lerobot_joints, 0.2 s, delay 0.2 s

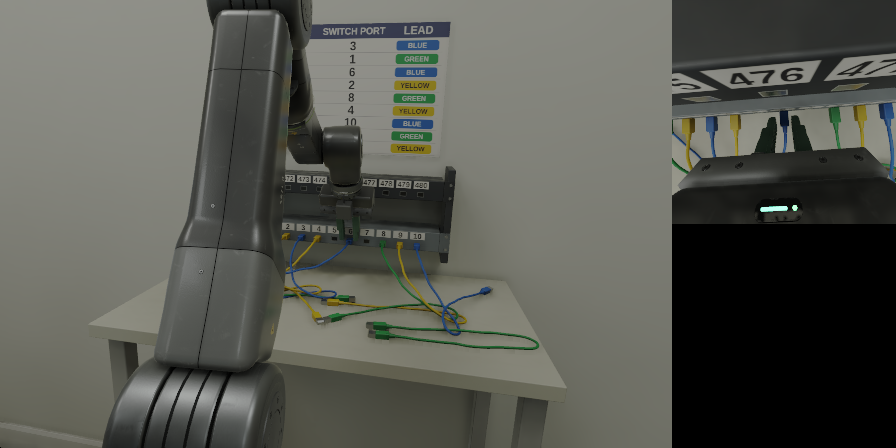R joints -25 33 77 -3 43 7, 650 191 917, 43 16 -89, 34 -94 0, 20. Torso joints 312. Base. Camera -145 -244 1144, 84 50 -22, 51 -86 3
{"j1.pos": -24.7, "j2.pos": 32.5, "j3.pos": 77.2, "j4.pos": -3.1, "j5.pos": 43.1, "j6.pos": 6.6, "grip.pos": 19, "t1.pos": 312.5, "forward.pos": 0.0, "left.pos": 0.0, "turn_left.pos": 0.0}

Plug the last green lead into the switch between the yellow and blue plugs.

{"j1.pos": -21.5, "j2.pos": 24.9, "j3.pos": 81.1, "j4.pos": 7.6, "j5.pos": 49.1, "j6.pos": -17.0, "grip.pos": 19, "t1.pos": 312.4, "forward.pos": 0.1, "left.pos": 0.0, "turn_left.pos": 0.0}
